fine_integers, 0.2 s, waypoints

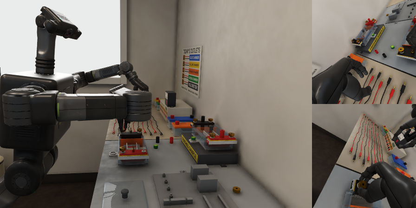R 312 237 87, 1 -1 -100, 25 97 -1, 16, tips 15 32 124, 24 62 125, 6 63 124, -10 43 56, -22 41 51. L 416 431 192, 0 0 -100, -86 51 -1, 30, tips 15 -24 124, 24 -70 126, 7 -70 125, -10 -40 66, -21 -39 60. Base. Camera 326 -903 442, 13 97 -19, 99 -13 3
31197,23692,8730,3918,31103,-129,1584,1530,3170,12374,2386,6163,12514,581,6347,12446,-1003,4322,5563,-2166,4149,5102,41623,43145,19209,-15606,27244,-87,3041,1486,-2425,12426,2387,-6968,12572,663,-6965,12508,-976,-3996,6588,-2110,-3900,5959,0,0,0

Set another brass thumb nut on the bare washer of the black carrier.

31212,23617,8449,3938,31161,1,2152,1514,2811,12393,2410,6496,12510,534,6633,12429,-1030,4266,5575,-2090,4053,5205,41635,43193,19146,-15609,27254,-84,2964,1500,-2413,12429,2382,-6896,12473,661,-6999,12514,-989,-4003,6516,-2123,-3945,5925,54,5,6
